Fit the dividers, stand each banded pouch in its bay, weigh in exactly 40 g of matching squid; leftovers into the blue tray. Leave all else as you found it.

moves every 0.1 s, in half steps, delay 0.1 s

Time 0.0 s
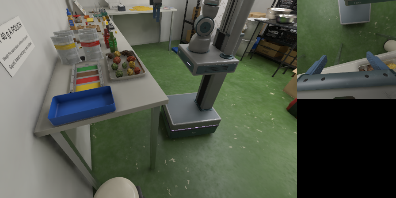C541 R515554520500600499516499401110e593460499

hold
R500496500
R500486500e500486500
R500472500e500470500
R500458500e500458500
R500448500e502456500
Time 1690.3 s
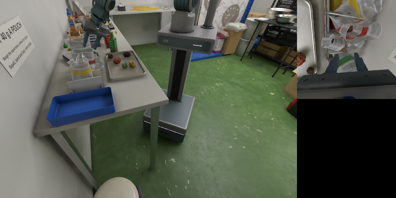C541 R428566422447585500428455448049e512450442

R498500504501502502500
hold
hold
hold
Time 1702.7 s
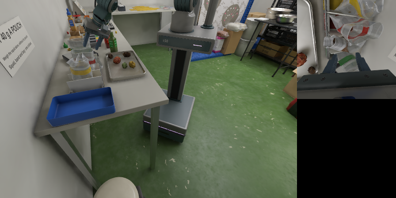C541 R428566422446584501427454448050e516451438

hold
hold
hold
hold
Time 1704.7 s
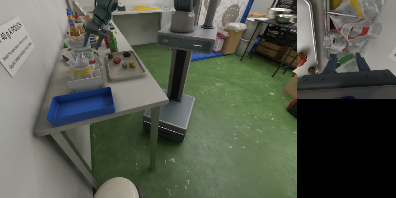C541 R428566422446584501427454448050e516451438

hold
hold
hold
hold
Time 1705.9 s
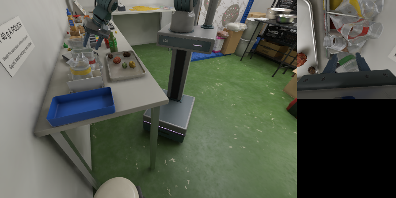C541 R428566422446584501427454448050e516451438

hold
hold
hold
hold
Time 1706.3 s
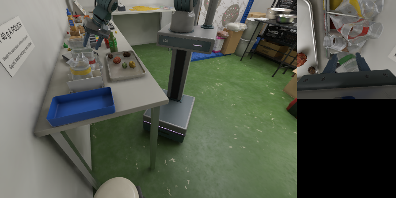C541 R428566422446584501427454448050e516451438

hold
hold
hold
hold
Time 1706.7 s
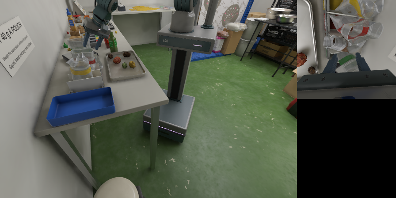C541 R428566422446584501427454448050e516451438

hold
hold
hold
hold
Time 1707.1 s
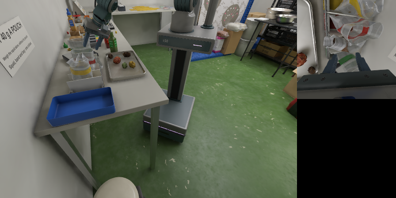C541 R428566422446584501427454448050e516451438

hold
hold
R504502500497500499500
R511510500488506497500
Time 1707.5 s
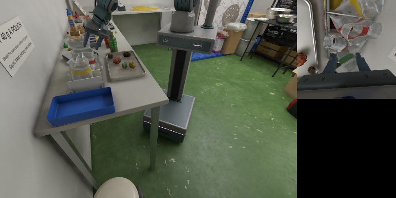C541 R428566422446584501427454448050e516451438

R523520497472516495500
R535526496453530492500
R542526497440542491500
R539516505430552495500e481484541
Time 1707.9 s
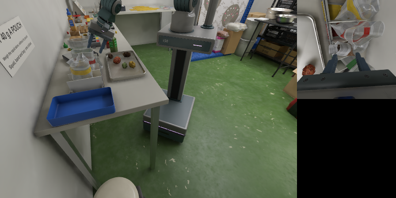C541 R434570422449585489419448471050e514450441

R533502516430558500500e483482547
R523490533434562505500e484482548
R516480546442560508500e488484542
R510478552454552509500e491488534
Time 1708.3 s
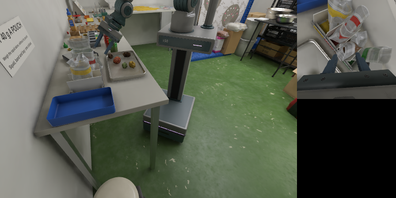C541 R440570426439575474421447531050e511446449

R507480545467540510500e494490527
R505488533481526506500
hold
hold
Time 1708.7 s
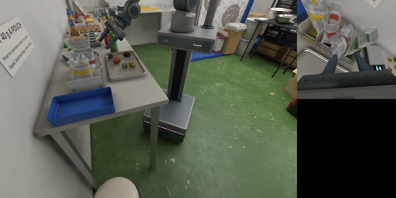C541 R441566435429566476436453560050e510444455

hold
R500500500
hold
hold
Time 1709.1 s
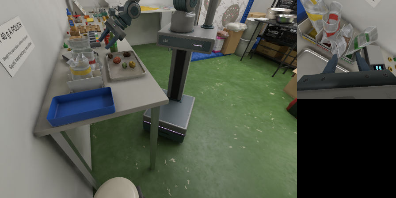C541 R441566435429566476436453560050e510444455

R501510493493508509474
R504522485487518521500
R509530481485522526500
R507526482483522527500
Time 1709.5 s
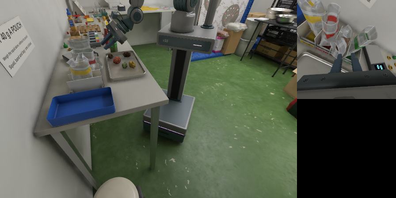C541 R441569433422558478445451567024e508448450

R506524484483522527500
R504526485483522527500
R504528483486520523500
R501530487487516521500
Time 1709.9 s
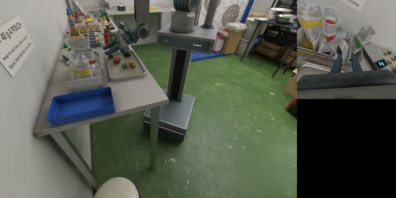C541 R442574430410540486465451580024e503461436

R494532487493510514500
R490534487
R492522491
hold
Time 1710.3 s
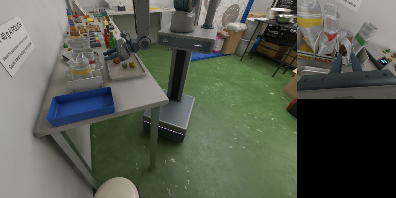C541 R441580427406532490474451583024e500473427

hold
hold
hold
hold
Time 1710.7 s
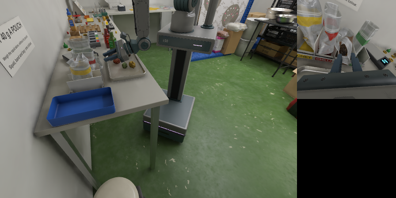C541 R441581427406533490474451583024e500474427

hold
hold
hold
hold
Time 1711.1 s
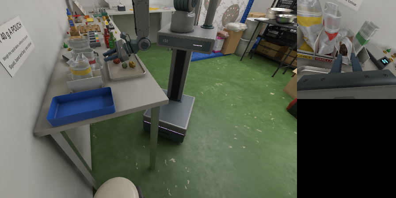C541 R441581427406533490474451583024e500474427

hold
hold
hold
hold
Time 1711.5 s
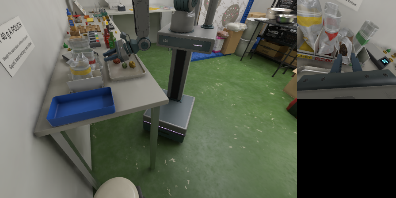C541 R441581427406533490474451583024e500474427

hold
hold
hold
hold
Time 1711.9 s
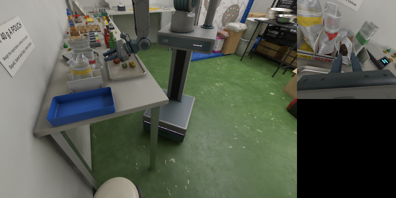C541 R441581427406533490474451583024e500474427

R498500501
R487502501
R475504502
R470506502
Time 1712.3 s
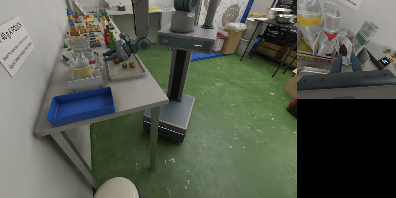C541 R440581427406533490474451583024e499474427

R471508499
R473508499
R472508497
R472510497
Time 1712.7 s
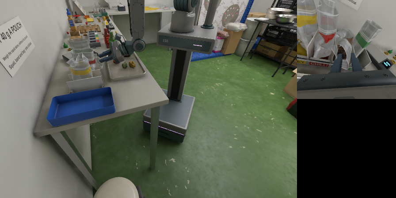C541 R434583427406533490474452584024e497476429

R475510498
R484506498
hold
hold
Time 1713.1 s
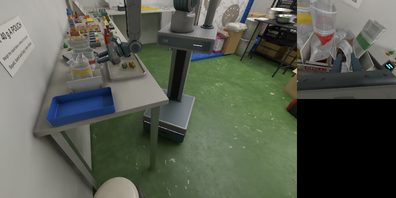C541 R430584427406533490474451583024e494478429

hold
hold
hold
hold
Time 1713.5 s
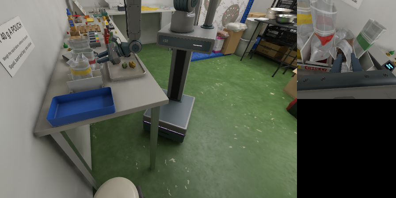C541 R430584426406533490474452583024e494478429

hold
hold
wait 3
R496502500
R491502500500500500497
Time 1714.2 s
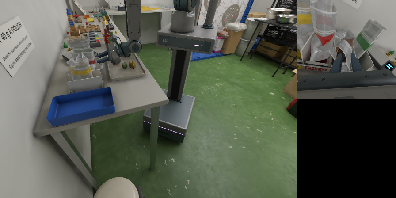C541 R430584426406533490474452583024e494478429

hold
R498502501500500500497
hold
R500500500500500500497
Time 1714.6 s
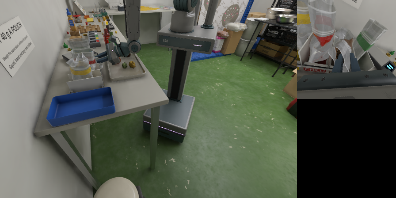C541 R428584426406533490474452584018e494478429

hold
R500500500500500500497
hold
R500500500500500500497
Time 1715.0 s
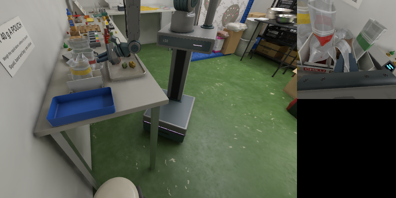C541 R428585426406533490474452584013e494478429

hold
R500500500500500500497
hold
R500500500500500500497
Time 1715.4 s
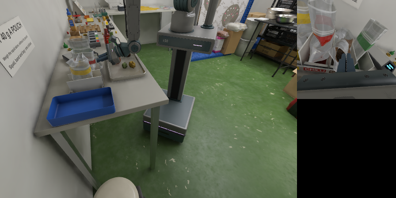C541 R428585426406533490474452584002e494478429

hold
hold
hold
hold
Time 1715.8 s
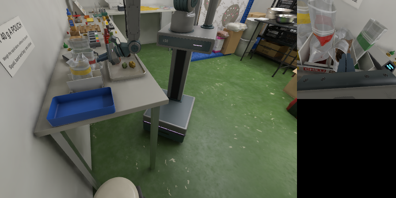C541 R428585426406533490474451584000e494478429

hold
hold
hold
hold
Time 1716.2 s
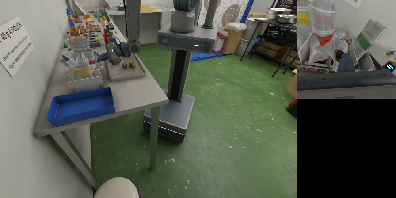C541 R428585426406533490474451583000e494478429

hold
hold
hold
hold
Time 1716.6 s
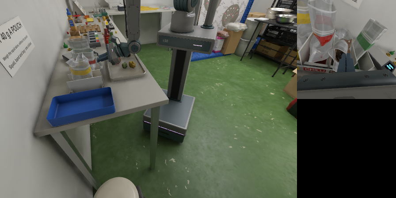C541 R428585426406533490474451584000e494478429

hold
hold
hold
hold
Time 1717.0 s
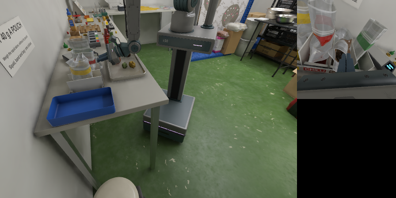C541 R428585426406533490474451584000e494478429

hold
hold
hold
hold
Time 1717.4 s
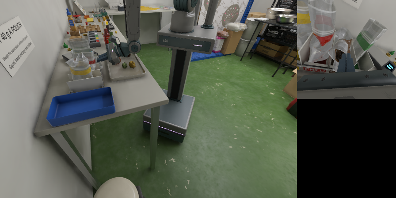C541 R428585426406533490474451584000e494478429

hold
hold
hold
hold
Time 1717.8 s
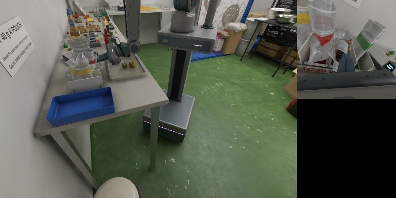C541 R428585426406533490474451584000e494478429

hold
hold
hold
hold
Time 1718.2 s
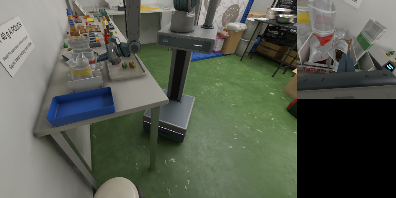C541 R428585426406533490474451584000e494478429

hold
hold
hold
hold
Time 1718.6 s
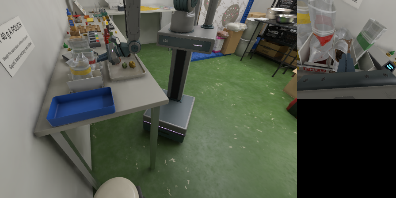C541 R428585426406533490474451584000e494478429

hold
hold
hold
hold
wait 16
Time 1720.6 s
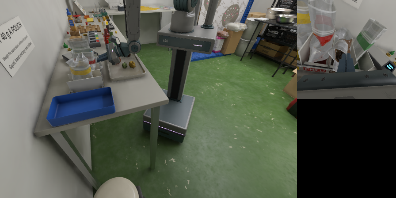C541 R428585426406533490474451584000e494478429

hold
hold
hold
hold
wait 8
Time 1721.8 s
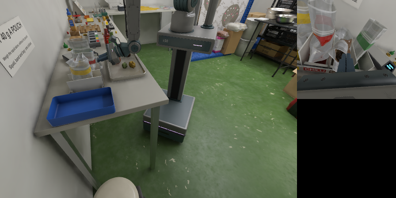C541 R428585426406533490474451584000e494478429

hold
hold
hold
hold
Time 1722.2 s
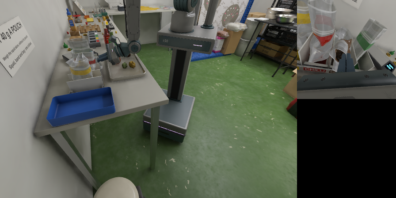C541 R428585426406533490474451584000e494478429

hold
hold
hold
hold
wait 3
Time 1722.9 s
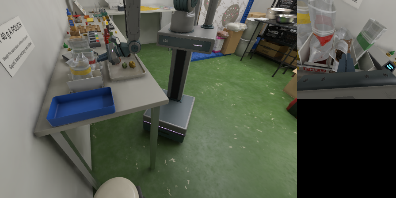C541 R428585426406533490474451584000e494478429

hold
hold
hold
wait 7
R500488500494500492500
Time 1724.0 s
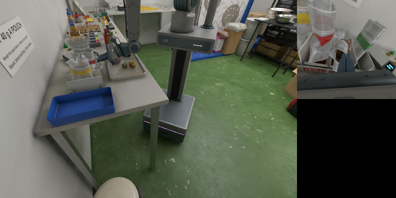C541 R428585426406533490474451584000e494478429

R498474501488500481500e498446546
R496466502485498476500e494430570
R496466500485498476500e496434571
R495468498486500473500e507436567
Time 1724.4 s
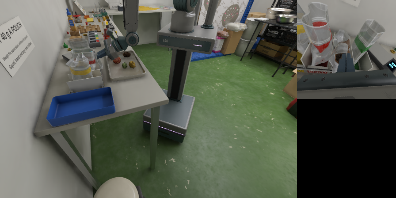C541 R428580427411543486468462587000e493470437

R497466499487502471500e511436570
R498464501489502470500e513440575
R497462499489502470500
R497464497489502470500
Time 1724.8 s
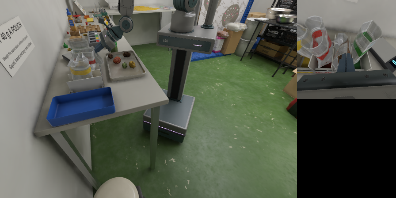C541 R427573426421558483464477590000e495457451

R498466496490502472500
R499478498492500482500e509476535
R500492500496500491500e501490522
hold
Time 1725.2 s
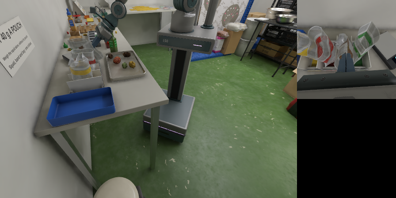C541 R427568426431569480462489592000e500449461

hold
hold
hold
hold
hold
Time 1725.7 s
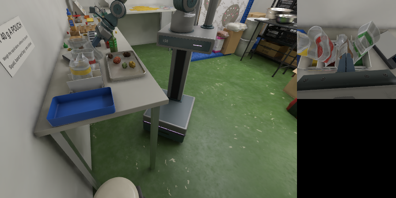C541 R427568426431570480462489592000e499449462

hold
hold
hold
hold
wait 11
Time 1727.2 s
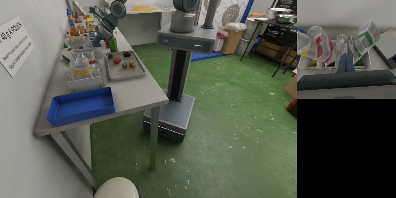C541 R427568426431570480462489592000e499449461

hold
hold
hold
hold
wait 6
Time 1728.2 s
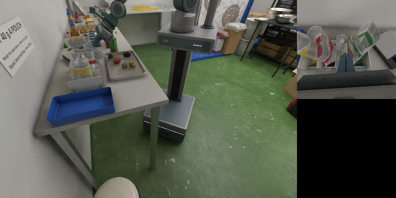C541 R427568426431570480462489592000e499449461

hold
hold
hold
hold
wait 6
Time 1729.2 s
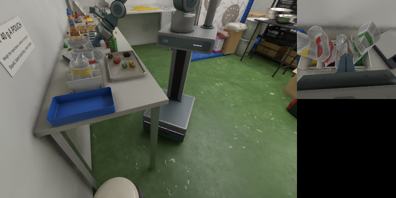C541 R427568426431570480462489592000e499449461

hold
hold
hold
hold
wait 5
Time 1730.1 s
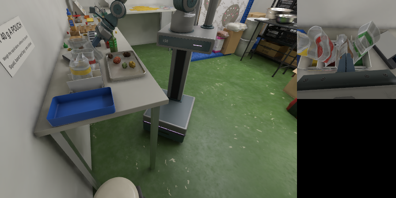C541 R427568426431570480462489592000e499449461

hold
hold
hold
hold
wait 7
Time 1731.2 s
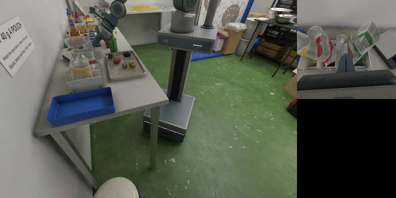C541 R427568426431570480462489592000e499449461

hold
hold
hold
hold
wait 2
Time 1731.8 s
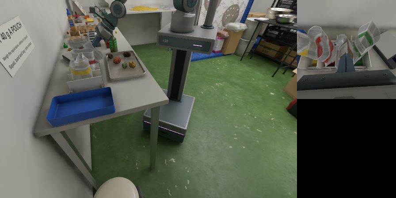C541 R427568426431570480462489592000e499449461

hold
hold
hold
hold
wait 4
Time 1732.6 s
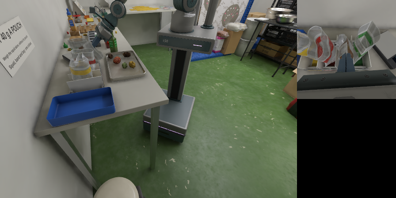C541 R427568426431570480462489592000e499449461

hold
hold
hold
hold
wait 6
